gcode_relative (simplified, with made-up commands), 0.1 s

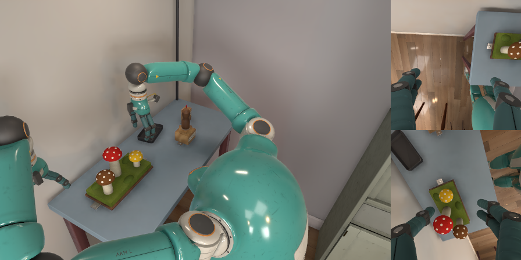R 441 -74 243, 0 0 -100, -95 32 0, 79, tips 0 -49 146, 12 48 146, -12 48 147. L 432 349 280, 1 0 -100, 0 -100 0, 126, tips 0 75 145, 12 -74 147, -12 -74 147. Base. Camera -100 548 865, 36 -71 -61, -88 -48 5

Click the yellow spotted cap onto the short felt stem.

M2
